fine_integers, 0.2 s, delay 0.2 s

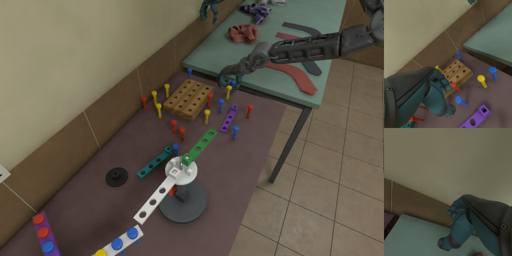R 282 -209 248, 0 0 -100, 57 -82 0, 60, tips 15 9 124, 21 84 125, 4 84 125, -12 85 122. L 307 259 158, 3 3 -100, -70 71 0, 36, tips 14 -21 125, 24 -73 125, 7 -73 125, -10 -40 66. Base. Camera 642 1027 797, -15 -66 -74, -98 21 2
28183,-20943,24843,-29939,-9375,5,5965,1488,945,12419,2099,8386,12547,402,8433,12515,-1247,8502,12181,30733,25858,15810,-11800,28710,225,3647,1442,-2133,12470,2369,-7266,12523,663,-7292,12539,-982,-4036,6619,0,0,0

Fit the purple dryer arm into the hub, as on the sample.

28190,-20961,24845,-29943,-9378,-4,5970,1550,912,12425,2096,8385,12541,401,8480,12489,-1250,8484,12180,25758,24789,7470,-13734,28232,141,3639,1453,-2120,12470,2365,-7234,12519,660,-7299,12536,-988,-4031,6584,11,20,0
